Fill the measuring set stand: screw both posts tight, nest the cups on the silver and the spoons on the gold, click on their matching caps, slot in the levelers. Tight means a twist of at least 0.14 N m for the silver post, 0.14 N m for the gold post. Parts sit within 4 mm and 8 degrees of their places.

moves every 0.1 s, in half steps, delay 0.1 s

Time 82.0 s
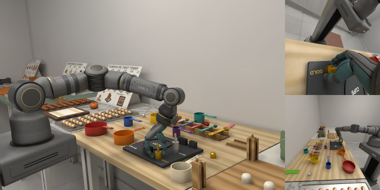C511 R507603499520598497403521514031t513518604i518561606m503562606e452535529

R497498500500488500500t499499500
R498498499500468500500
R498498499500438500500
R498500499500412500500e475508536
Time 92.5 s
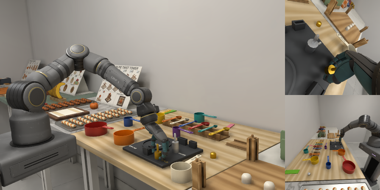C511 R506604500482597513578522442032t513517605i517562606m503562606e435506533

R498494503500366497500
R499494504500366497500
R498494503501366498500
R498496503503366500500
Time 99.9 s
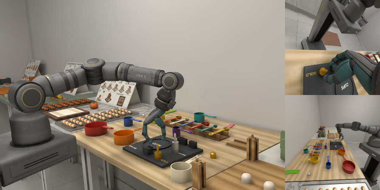C511 R506588499520598495404521521034t512516604i518562605m503563606e450527529

hold
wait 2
R498498499t500499501i500503500
Rt500488501i500515499m500508500
Rt500472498i500532494m500525497
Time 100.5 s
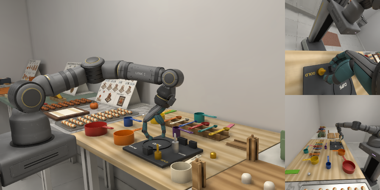C511 R506587499520598495404520521040t512513605i518567605m503564606e450527529

Rt500462490i500538488m500534493
Rt500466486i500532485m500536487
Rt499479487
Rt501490491m500515491
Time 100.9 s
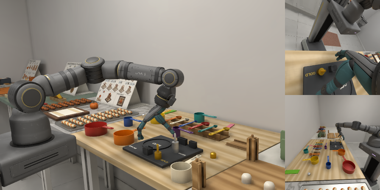C511 R506587499520598495404520521081t512474594i518607592m503604595e450527528

Ri500503498
hold
R494498511500492500500t500505505i500495505m500493506
R492498529502480501500t500511509i500489509m500488509e490508520
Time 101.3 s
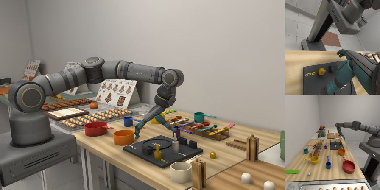C511 R506587500520598496404520520081t513470590i518609591m503609592e450527529

R487496553502462501500t500511508i500488509m500488509
R482496572500444503500t500508505i500486509m500487508
R475496584499428502500i500487507m500488506
R472496589500416503500t500503502i500487506m500487504
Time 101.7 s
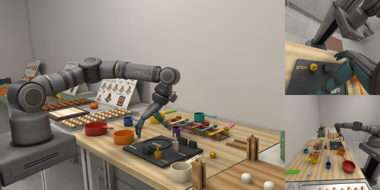C511 R503586512519598502403519488081t513481599i518593602m503593603e444527537

R469498590499410504500t500504502i500488503m500488502
R470498585498408503500t500506503i500491502m500493501e432500559
R469498580498406503500t500508503i500494500m500494500e427500555
R467498576498406503500t500510503e421496550
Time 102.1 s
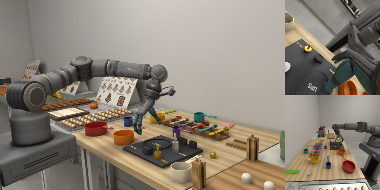C511 R498586528513599511425517436081t513488602i518580606m503582605e432527548

R468498571496406502500t500510502e417494545
R466498567496406502500t500508501
R464500566497406500500t500505501i500498500m500498500
R464500563497406500500i500499500m500499500
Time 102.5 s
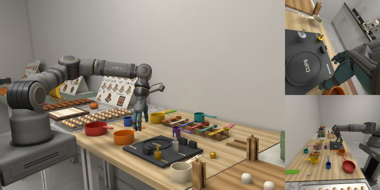C511 R492586541504599514475514404068t513498604i518579605m503579605e416525555

R462500562496406499500
R462500559496406499500i500501500e407482509
R460502558496406499500
R459502557497406498500
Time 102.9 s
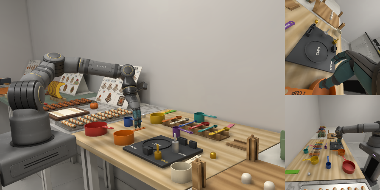C511 R485587552496599511534512407067t513499605i518579605m503579605e399521557

R457502555495406496500
R456502554495406496500
R454504553498406496500
R452504552498406496500
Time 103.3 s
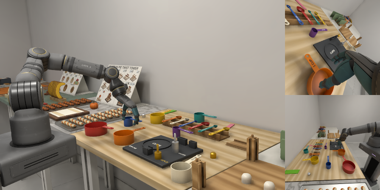C511 R477587562493600505581509443067t513499605i518579605m503579605e385513553

R450504552498406496500
R448504551499406494500
R446506550501406496500
R444506550501406496500
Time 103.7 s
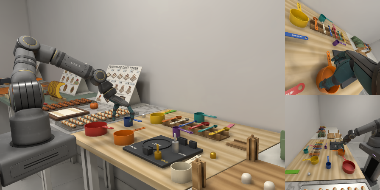C511 R468589571494600500600506499067t513499605i518579605m503579605e382500543

R439508549501406496500
R436508550502406497500
R436506547502410497500
R440504545504420498500
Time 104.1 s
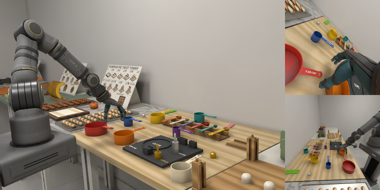C511 R456591580497600498583504555067t513499605i518579605m503579605e395487530

R441502540504428498500
R439502539504430498500
R433504541503426500500
R430506542503430500500
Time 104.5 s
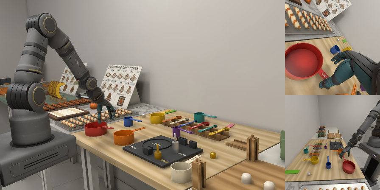C511 R445592588500600498549502587067t513499605i518579605m503579605e410484521

R435506538504442501500
R446506531503456502500
R458506521502470504500
R473506512500480503500
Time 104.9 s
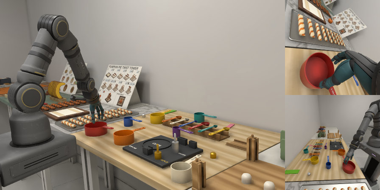C511 R435593594501600500519500598067t513499605i518579605m503579605e420486518

hold
hold
R497500500
hold
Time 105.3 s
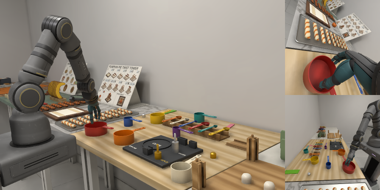C511 R434593594500600500515500599067t513499605i518579605m503579605e422487518

hold
R499510502
R499522502502502501500
R499534502
R499538502
R497536500
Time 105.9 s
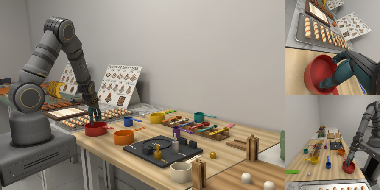C511 R434598595499600501516500599067t513499605i518579605m503579605e424490521

R497530500
R498522499e498508519
R498514499t500497499i500504500m500504500e496506515
R497506500t500491499i500507500m500510500e497502508
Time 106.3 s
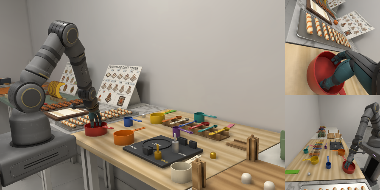C511 R434603595499600501516499599067t513499605i518579605m503579605e425492525

Rt500489498i500511499m500512500
R498500499m500510499
Rt500489497m500511498
Rt501487496m500511498
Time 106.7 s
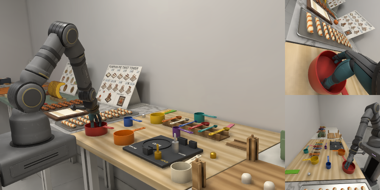C511 R434604595499600501516499599077t512497605i518589604m503584606e425492525

Rt501485495m500512497
Rt501484494m500513496
Rt502482494m500514496
Rt502480493m500516496
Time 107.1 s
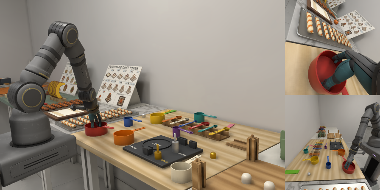C511 R434604595499600501516499599078t512496605i518589604m504585606e425492525

Rt503479492m499516495
Rt503477491m499517494
Rt503476490m499518494
Rt503475489m499520493
Rt504474488m498522493
Rt504473487m498523492
Rt504471487m498524492
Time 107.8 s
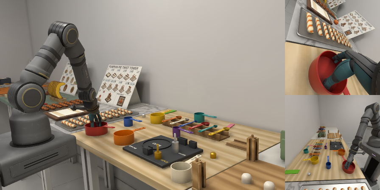C511 R434604595499600501516499599079t512496605i518589604m504584606e425492525

Rt504470486m498525491
Rt504469485m498526491
Rt505468484m498527489
Rt505467483m498528489
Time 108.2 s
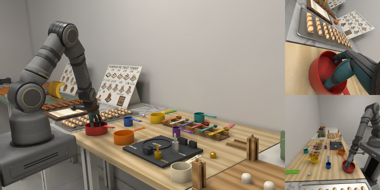C511 R434604595499600501516499599079t511496605i518589604m504585606e425492525

Rt505466482m498528488
Rt505466482m498529487
Rm498530487
Rt505467482m498532486
Rm498533486
Rt506467482m497533485
Rt506467483m497534484
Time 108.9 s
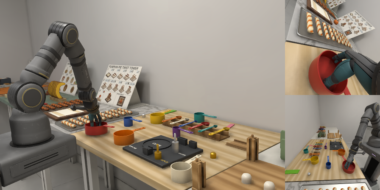C511 R434604595499600501516499599079t513496605i518589604m504586606e425492525

Rt506468483
hold
Rm498533484
hold
Rt506467482
hold
Rt507466482
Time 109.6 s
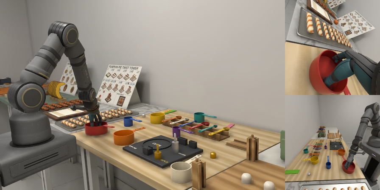C511 R434604595499600501516499599079t513497605i518589604m503588606e425492525

hold
Rm498533484
hold
Rt505466482
hold
Rt504466482m497532483
hold
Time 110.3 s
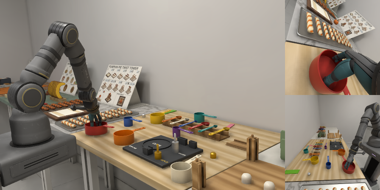C511 R434604595499600501516499599079t514498606i518589604m504589606e425492525

Rt503466482
hold
Rt503466482m497532484
Rt503466482
Rt503467482
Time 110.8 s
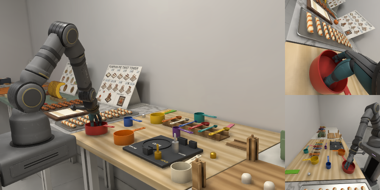C511 R434604595499600501516499599079t512498606i518589604m503589606e425492525

Rm497531484
Rt503467483
hold
hold
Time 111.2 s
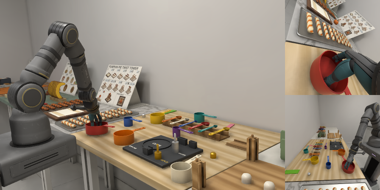C511 R434604595499600501516499599079t511498605i518589604m503590605e425492525

hold
Rm498529485
R497500500m499529485
hold
Rm499528485
R498500499
hold
Rt504466482
Rt505466482
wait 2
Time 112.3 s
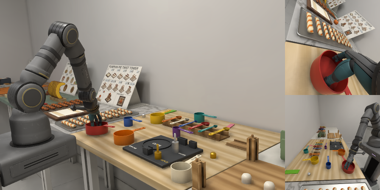C511 R434604595500600501516499599079t511498605i518589604m504590605e425492525

hold
R497500498
hold
Rm498529485
hold
Rt504466482
hold
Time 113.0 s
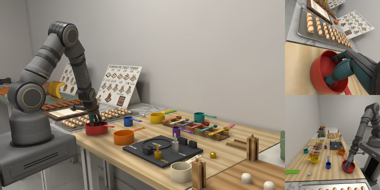C511 R434604595500600501516499599079t512498605i518589604m504590605e425492525

R498498499m498530485
R498490499t503466482
R498480499
R497464500
R497454500
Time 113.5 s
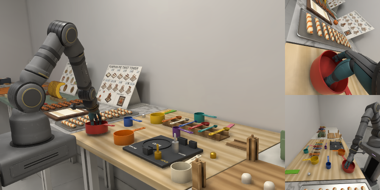C511 R434601595499600501516499599079t511498605i518589604m504590605e424490523

R498448499
R498454499t504467483
R498470499
hold
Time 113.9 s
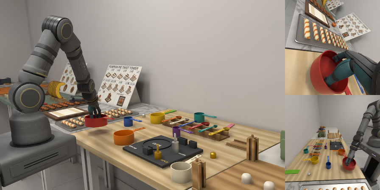C511 R434593594499600501516499599079t511498605i518589604m504590605e422487518

hold
hold
hold
hold
R517492485t504466483
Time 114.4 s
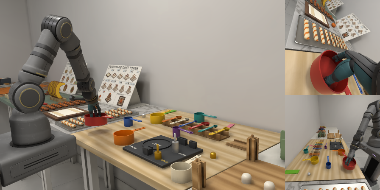C511 R434593594499600501516499599079t511498605i518589604m504591605e422487517

R537486468500502500500
R563478445501506498500
R577474430501508498500
R591472418501510498500
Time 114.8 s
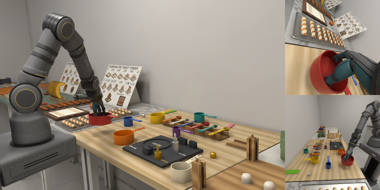C511 R444589586500600501519499598079t512498605i518589604m504590605e427486507

R598476412503510500500
R604478408503512500500t505466483
R605482407503514500500
R605488407501514498500
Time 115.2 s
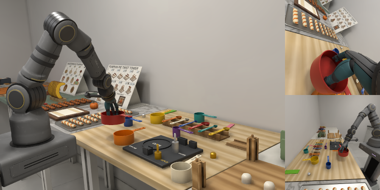C511 R462585570501600503526497597079t512498605i518589604m504590605e433489488

R606494405502514497500
R606500405502514497500t505466482
R605504407501514498500
R602508410501512498500
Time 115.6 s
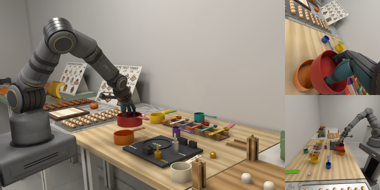C511 R483585553502600504534495594079t513498606i518589604m504590605e437497472

R597512413501510498500
R586514422501508498500t505466482
R570514435501508498500
R552512452
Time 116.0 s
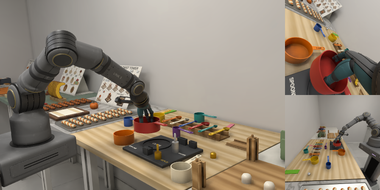C511 R499588538503600505539494592079t512498606i518589604m504590605e440506463

R536508467m497530484
R521504483
Rt504466482
hold
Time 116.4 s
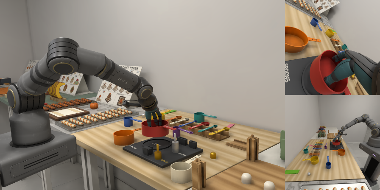C511 R505589534503600505540494591079t512498606i518589604m503590605e441510461

hold
R497498500
Rt504466482
Rt503466482
R498496503m497530485
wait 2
